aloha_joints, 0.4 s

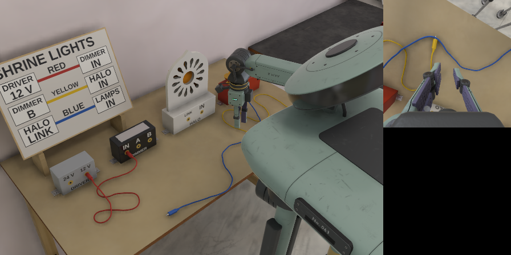R joints 78 104 -87 106 -76 94 -5, 650 -204 87, -7 -4 -100, -55 84 0, 28. Torso joints 618. Base. Camera -246 599 1040, 64 -43 -64, -55 -83 0
[1.360, 1.819, -1.511, 1.844, -1.319, 1.643, -0.091, 0.23, 0.618, 0.000, 0.000, 0.000]

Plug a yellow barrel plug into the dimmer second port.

[1.437, 1.801, -1.557, 1.788, -1.339, 1.622, -0.010, 0.23, 0.618, 0.000, 0.000, 0.000]
